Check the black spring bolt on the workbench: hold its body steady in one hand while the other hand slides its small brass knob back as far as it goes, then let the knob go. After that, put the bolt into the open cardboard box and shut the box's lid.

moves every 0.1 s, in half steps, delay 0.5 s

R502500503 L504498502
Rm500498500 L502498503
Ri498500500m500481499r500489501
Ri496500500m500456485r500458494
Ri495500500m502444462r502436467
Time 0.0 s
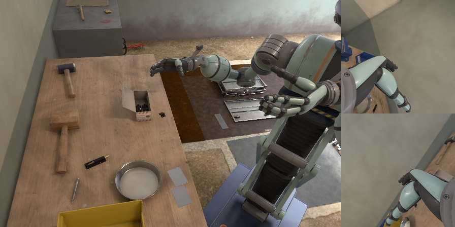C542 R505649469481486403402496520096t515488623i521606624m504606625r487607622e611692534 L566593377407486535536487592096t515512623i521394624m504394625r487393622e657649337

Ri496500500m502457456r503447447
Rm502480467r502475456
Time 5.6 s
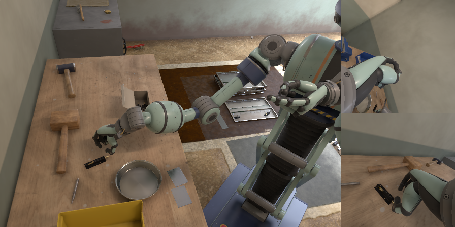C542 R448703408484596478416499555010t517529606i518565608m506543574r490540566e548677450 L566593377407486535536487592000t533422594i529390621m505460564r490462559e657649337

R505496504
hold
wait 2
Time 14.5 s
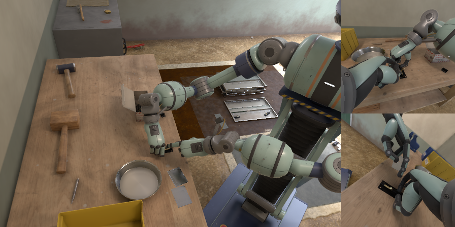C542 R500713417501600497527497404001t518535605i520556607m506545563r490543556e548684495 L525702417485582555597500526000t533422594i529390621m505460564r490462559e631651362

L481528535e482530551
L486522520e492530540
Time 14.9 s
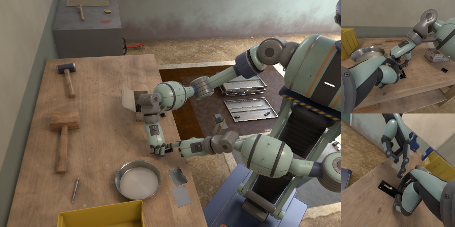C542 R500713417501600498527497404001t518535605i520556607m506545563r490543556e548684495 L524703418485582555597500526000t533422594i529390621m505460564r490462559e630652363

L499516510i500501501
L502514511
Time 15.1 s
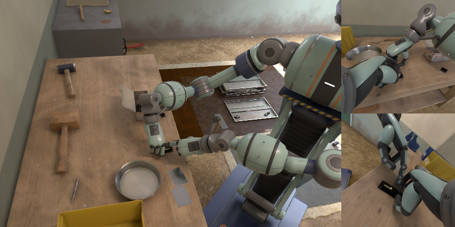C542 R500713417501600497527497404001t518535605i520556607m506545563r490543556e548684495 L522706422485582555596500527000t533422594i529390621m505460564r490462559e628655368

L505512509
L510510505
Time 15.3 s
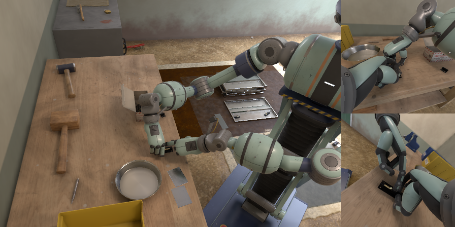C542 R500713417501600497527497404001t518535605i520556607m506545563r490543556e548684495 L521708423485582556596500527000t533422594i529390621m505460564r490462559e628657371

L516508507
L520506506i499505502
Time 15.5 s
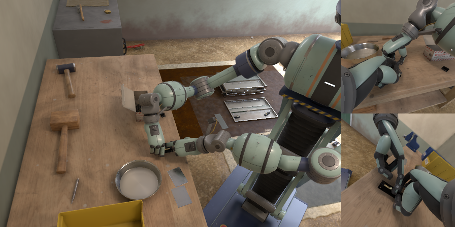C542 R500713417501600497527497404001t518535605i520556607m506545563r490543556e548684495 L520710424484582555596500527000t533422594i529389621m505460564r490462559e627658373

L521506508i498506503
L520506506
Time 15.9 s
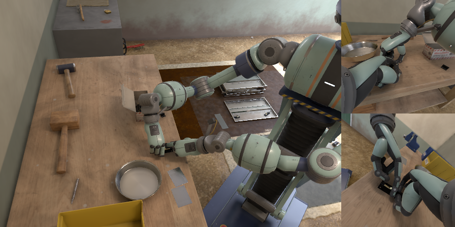C542 R500713417501600497527497404001t518535605i520556607m506545563r490543556e548684495 L521711425484582555596501527000t533422594i530386619m505460564r490462559e628659373

R502522503 L521508508i496511505
L520510509
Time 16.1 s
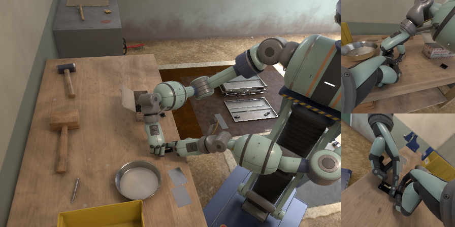C542 R500713417501600497527497404001t518535605i520556607m506545563r490543556e548684495 L523712425484582555596501527000t533422594i531384619m505460564r490462559e629660371

L519512507i496516507
L519512507i495517507
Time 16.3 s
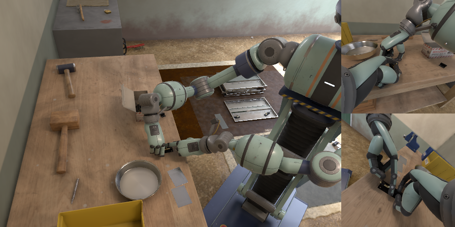C542 R500713417501600497527497404001t518535605i520556607m506545563r490543556e548684495 L524712426484582555596501527000t533422594i531382618m505460564r490462559e630661370

Li495519508
Li494521508
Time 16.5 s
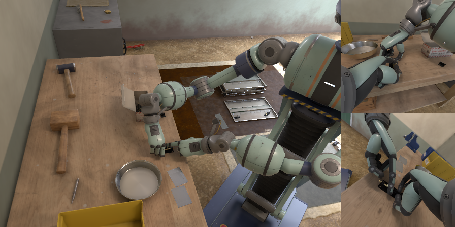C542 R500713417501600497527497404001t519535605i520556607m506545563r490543556e548684495 L525712426483582555596501527000t533422594i531380617m505460564r490462559e631662370

Li495522508
Li495524508
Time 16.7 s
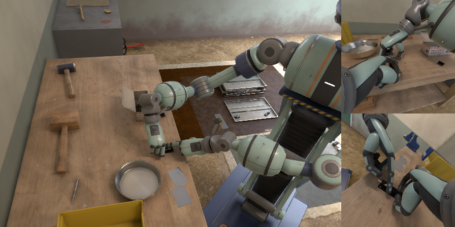C542 R500713417501600497527497404001t519535605i520556607m506545563r490543556e548684495 L526712426483582555596501527000t533422594i531379616m505460564r490462559e632662369

Li495525508
L499504503i495525508
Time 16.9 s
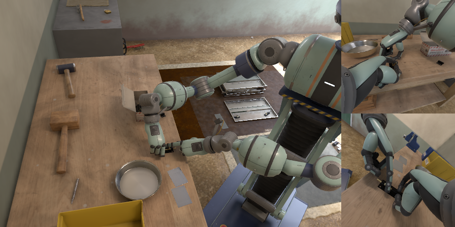C542 R500713417501600498527497404001t519535605i520556607m506545563r490543556e549684495 L527712426483582555596502527000t533422594i531380617m505460564r490462559e632663369

L491498501i494525508
L486498499
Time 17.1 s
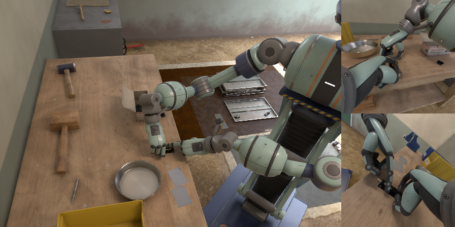C542 R501713417501600498527497404001t519535605i520556607m506545563r490543556e549684495 L527712426483582555596502527000t533422594i530382617m505460564r490462559e632663369

L483500499i496521505
L484498496i497518504
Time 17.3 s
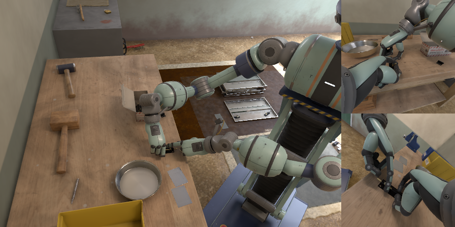C542 R501713417501600498527497404001t519535605i520556607m506545563r490543556e549684495 L527712426483581555596502527000t533422594i530384618m505460564r490462559e632663369

L488496496
R498518504 L494490494i498514503e489484505
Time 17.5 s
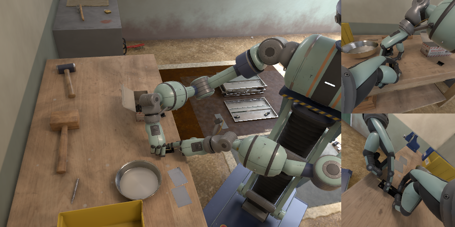C542 R501713417501600498527497404001t519535605i520556607m506545563r490543556e549684495 L526711426483582555596501527000t533422594i529390621m505460564r490462559e631661369

R498514504 L499484491i498511502
R498512504 L505478490i499509501
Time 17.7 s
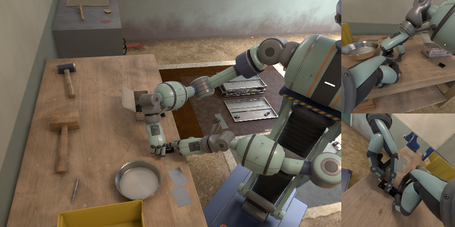C542 R501713417501600498527497404001t519535605i520556607m506545563r490543556e549684495 L523710425484582555596501527000t533422594i527395623m505460564r490462559e629660371

R498508504 L514472489i499505501
R498504504 L524464486i499504500
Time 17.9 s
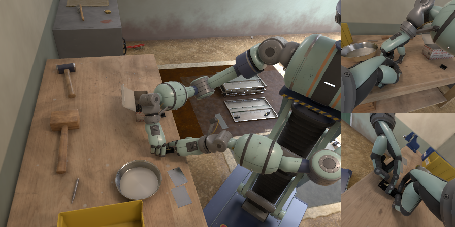C542 R501713417501600498527497404001t519535605i520556607m506545563r490543556e549684495 L521710424484582555596501527000t533422594i527400624m505460564r490462559e628659372

R498502504 L532456483i499502500
R499498503 L543446486i501494499
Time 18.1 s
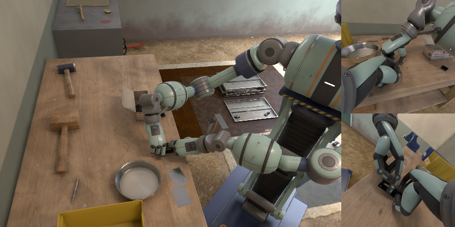C542 R501712417501600498527497404001t519535605i520556607m506545563r490543556e549684495 L521709424485582555596500527000t533422594i526403625m505460564r490462559e627657371

R500492504 L553434491i502489498e526472447
R500474504 L562428495i502489497
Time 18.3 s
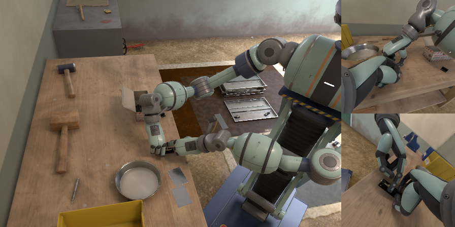C542 R501712417501600498527498404001t520535606i520557607m506545563r490543556e548684495 L521706423485582555596500527000t533422594i527403625m505460564r490462559e628656369

R501454506501504502500t500509495i501491494 L567428499i502491497
R499430517502514503500 L564434501i501493498
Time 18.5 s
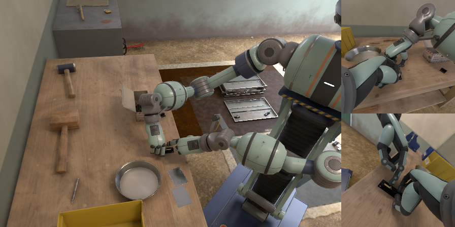C542 R500712417501600498527498404001t519535606i520556607m506545563r490543556e548684495 L524702420484582555596500527000t533422594i526407626m505460564r490462559e630655365

R495414526500524504500 L557440501
R494410536500532504500 L544452504
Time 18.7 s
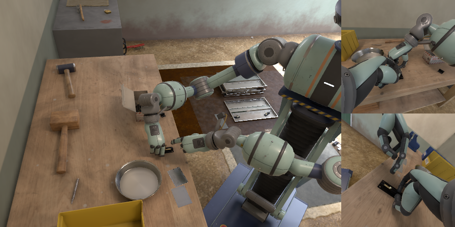C542 R500712417501600499527498404001t519535606i520556608m506545563r490543556e548684495 L529695419484582555596500527000t533422594i527400625m505460564r490462559e634652359

R492418540503534505500e486480504 L531468505
R489434547503536505500e489484505 L518484503
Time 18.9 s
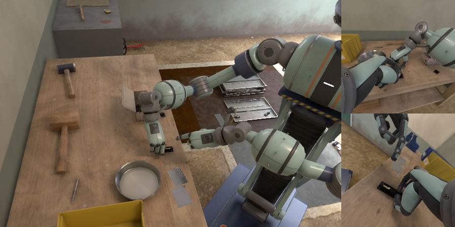C542 R500707417501600499526499403001t519535606i520556608m506545563r490543556e547683496 L536688418484582555596501528000t533422594i528394623m505460564r490462559e637650353

R488452549503536505500
R487470552503536505500
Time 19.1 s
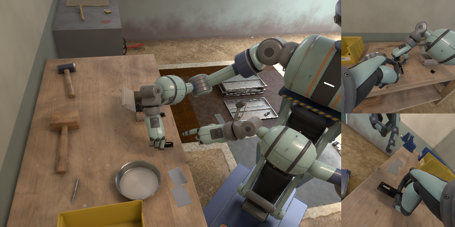C542 R499698420499600499518500402001t518535606i520556608m506545563r490543556e546681498 L542681418484582555596500528000t533422594i528390622m505460564r490462559e640647349

R484476554504536507500
R486486555504536507500
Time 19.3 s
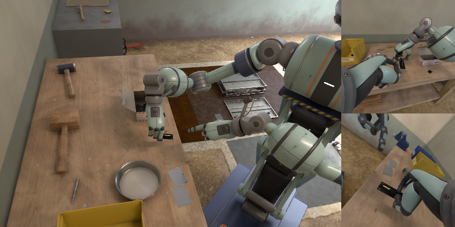C542 R498689424497600501505501400001t518535606i520556608m506545563r490543556e545679501 L545677418484582555596500528000t533422594i528390622m505460564r490462559e641646347

R486490555504538507500
R486496555503536505500
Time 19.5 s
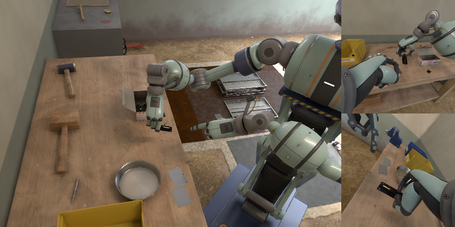C542 R496684429495600502491502400001t518535606i520556608m506545563r490543556e545678504 L546677418484582555596500527000t533422594i528390622m505460564r490462559e642645347

R485498556504536507500
R485498556504536507500
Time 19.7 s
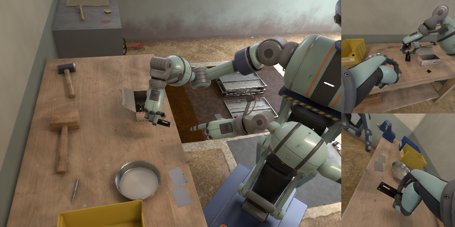C542 R494682435493600505478503403001t518535606i520556608m506545563r490543556e547678508 L546677418484582556596500527000t533422594i528390622m505460564r490462559e642645347

R483498557504536507500
R485498556503536505500
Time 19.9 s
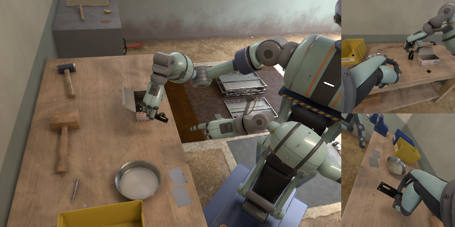C542 R492681441492599507464504407001t518535606i520556608m506545563r490543556e548678511 L546677418484582555596500527000t533422594i528390622m505460564r490462559e642645347

R485500556503536505500
R485500556504536507500
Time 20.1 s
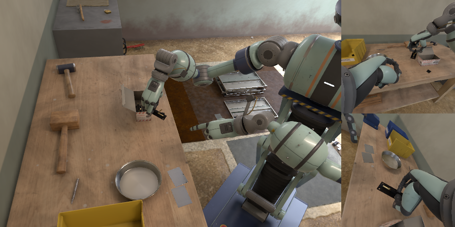C542 R490681447491599510452504412001t518535606i520556608m506545563r490543556e551679514 L546677418484582556596500527000t533422594i528390622m505460564r490462559e642645347

R485498556504536507500
R485498556504538507500
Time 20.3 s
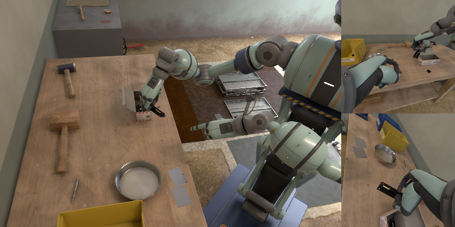C542 R488681453490599512440504420001t518535606i520556608m506545563r490543556e553680516 L546677418484582556596500527000t533422594i528390622m505460564r490462559e642645347

R483498557504536507500
R483498557506536506500
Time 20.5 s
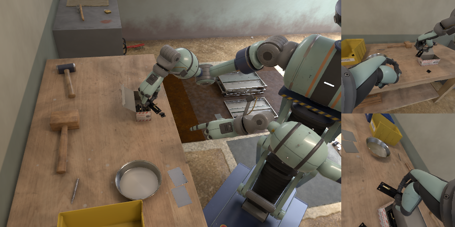C542 R486681459490598515430503429001t518535606i520556608m506545563r490543556e554680517 L546677418484582556596500527000t533422594i528390622m505460564r490462559e642645347

R484500554505536504500
R484498552504534507500
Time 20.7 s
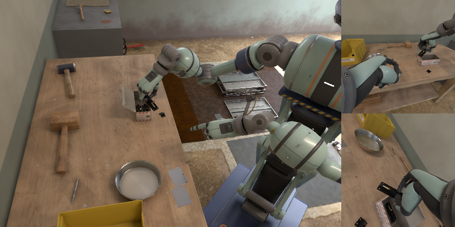C542 R485681465489598518421502439001t518535606i520556608m506545563r490543556e556681519 L546677418484582556596500527000t533422594i528390622m505460564r490462559e642645347

R487500545503528505500
R494500529502518503500
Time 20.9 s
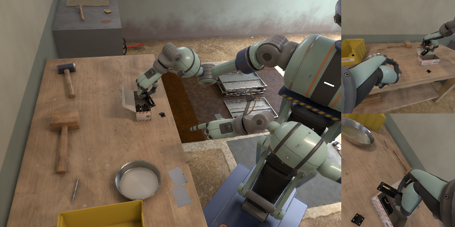C542 R483681471490597520413501451001t518535606i520556608m506545563r490543556e557681520 L546677418484582556596500527000t533422594i528390622m505460564r490462559e642645347

hold
hold
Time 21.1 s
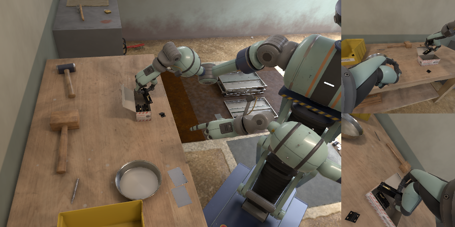C542 R481681477491597524407501463001t518535606i520556608m506545563r490543556e558681521 L546677418484582556596500527000t533422594i528390622m505460564r490462559e642645347

hold
hold
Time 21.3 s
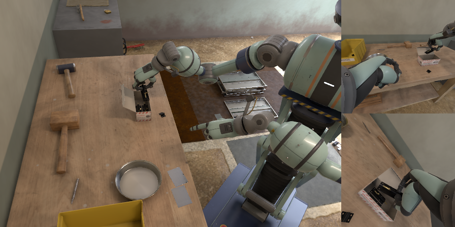C542 R479681482492596526404499473001t518535606i520556608m506545563r490543556e558681521 L546677418484582556596500527000t533422594i528390622m505460564r490462559e642645347

hold
L507498503
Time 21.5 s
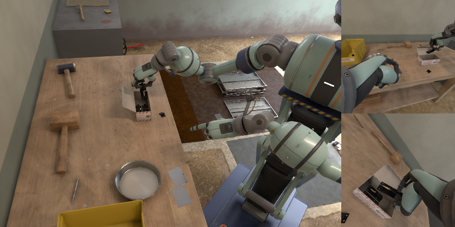C542 R479681483492596526403498477001t518535606i520556608m506545563r490543556e558681521 L546677418484582555596500527000t533422594i528390622m505460564r490462559e642645347

hold
hold
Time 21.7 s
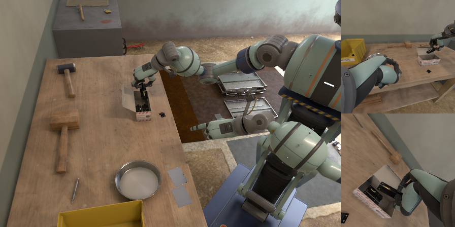C542 R479681483492596526403498476001t518535606i520556608m506545563r490543556e558681521 L546677418484582556596500527000t533422594i528390622m505460564r490462559e642645347

L502498503
hold
R502502503
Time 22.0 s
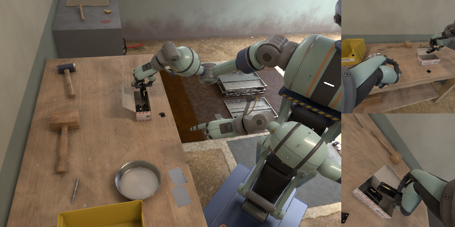C542 R479681483492596526403498476001t518535606i520556608m506545563r490543556e558681521 L546677418484582555596500527000t533422594i528390622m505460564r490462559e642645347

R501518506509496504500
R499536510519492505500
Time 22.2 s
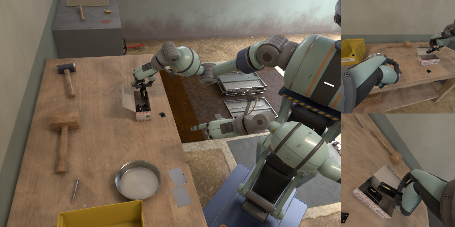C542 R479681483492596526403498476001t518535606i520556608m506545563r490543556e558681521 L546677418484582556596500527000t533422594i528390622m505460564r490462559e642645347

R498552513525490506500
R498556515526490508500
R500550512520492506500
R501536506509494504500
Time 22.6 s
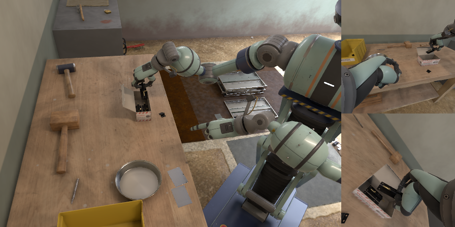C542 R479681483492596527403498476001t518535606i520556608m506545563r490543556e559681522 L546677418484582556596500527000t533422594i528390622m505460564r490462559e642645347

R502528503
R501524502
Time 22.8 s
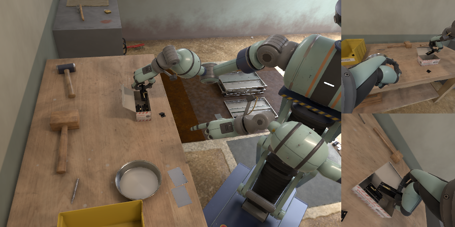C542 R478686484489593535404499473001t518535606i520556608m506545563r490543556e561682524 L546677418484582556596500527000t533422594i528390622m505460564r490462559e642645347

R501516502500500500500t502508495
hold
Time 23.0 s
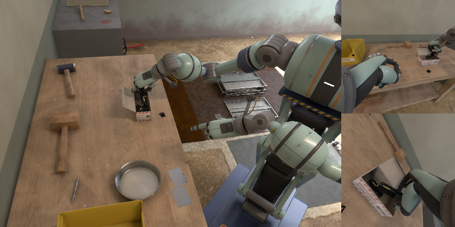C542 R478692486485589543405499469001t518535606i520556608m506545563r490543556e564682526 L546677418484582555596500527000t533422594i528390622m505460564r490462559e642645347

hold
hold
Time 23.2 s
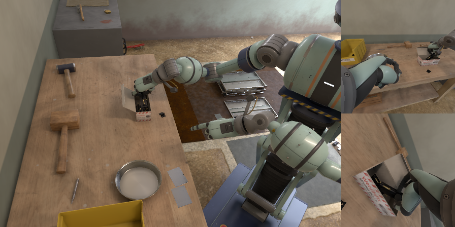C542 R478695486483588545405499467001t518535606i520556608m506545563r490543556e566683527 L546677418484582555596500527000t533422594i528390622m505460564r490462559e642645347

Rt500505498i500495497
Rt500501500i500500501
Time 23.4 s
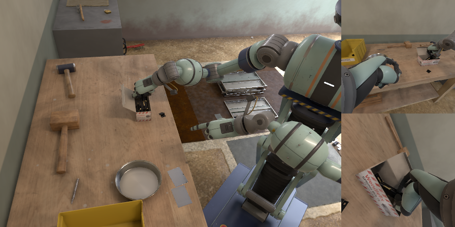C542 R477698486483588545405499467001t518535606i520556608m506545563r490543556e566684527 L546676418484582556596500527000t533422594i528390622m505460564r490462559e642645347

Rt500499500i500501500
hold
